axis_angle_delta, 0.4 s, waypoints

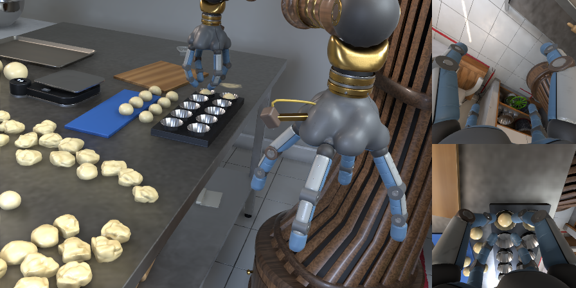R 493 -195 67, 0 0 -100, -21 98 0, 53, tips 0 -37 179, 36 0 179, 0 36 179, -35 0 179. L 533 677 165, 0 0 -100, 71 -71 0, 195, tips 0 110 179, 110 0 179, 0 -110 179, -110 0 179. Base. Camera 887 1231 543, -27 -86 -42, -96 26 9

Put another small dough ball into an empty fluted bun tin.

right position: 10.4 -0.2 -1.1; rotation: 0.02 -0.01 1.00 8.7; gripper: 5.5; thumb: 0.0 -0.1 0.0; index: 0.1 0.0 0.0; middle: 0.0 0.1 0.0; ring: -0.1 0.0 0.0
left position: 0.0 0.0 0.0
base: 0.0 0.0 0.0
